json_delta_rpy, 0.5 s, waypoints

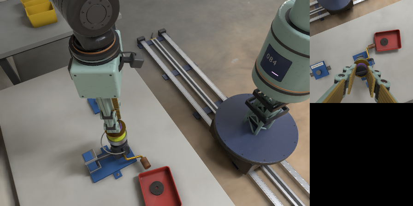R 848 64 1022, 0 0 -100, 46 89 0, 31. Camera 924 438 1582, -28 -53 -80, -88 47 0

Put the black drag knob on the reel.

{"arm": {"position": {"x": 0.9, "y": -0.5, "z": -1.0}, "rotation": {"roll": 0.0, "pitch": 0.0, "yaw": -48.8}, "grip": 0.00}}
